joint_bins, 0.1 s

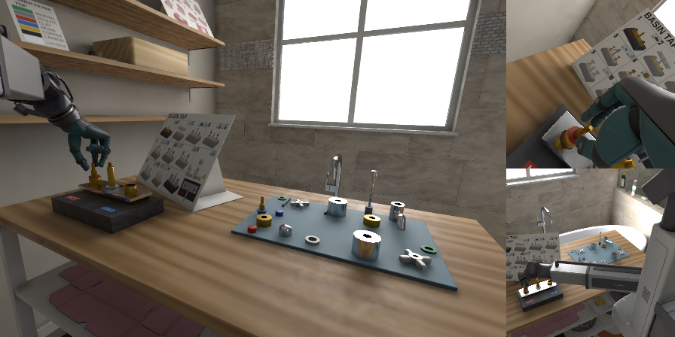R joints -58 88 152 -30 -61 51, 497 581 122, 4 0 -100, 97 26 4, 20, tips 15 30 122, 24 65 123, 6 67 122, -8 28 69, -18 31 61. Torso joints 705. Base. Camera 172 -153 273, 83 52 -22, 54 -84 3

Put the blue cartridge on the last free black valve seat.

131 133 124 130 125 123 68 128 126 128 128 130 128 128 130 129 128 128 128 128 129 129 128 128 128 128
